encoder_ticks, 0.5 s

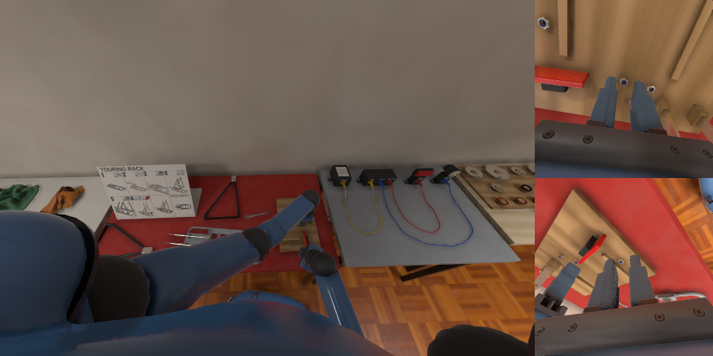R joints -22 -25 119 -1 -70 -48, 355 -107 88, 39 15 -91, -88 36 -32, 18. L joints -35 34 46 0 -80 -41, 519 -96 49, 0 0 -100, 97 23 0, 22. Torso joints 742. Base. Camera 105 13 902, 61 10 -78, 17 -99 0
1795,1767,3408,2039,1253,1500,18,1644,2433,2570,2045,1141,1581,22,742,0,0,2048

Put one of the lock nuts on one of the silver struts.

1795,1767,3408,2039,1253,1500,18,1648,2461,2474,2053,1208,1593,22,742,0,0,2048
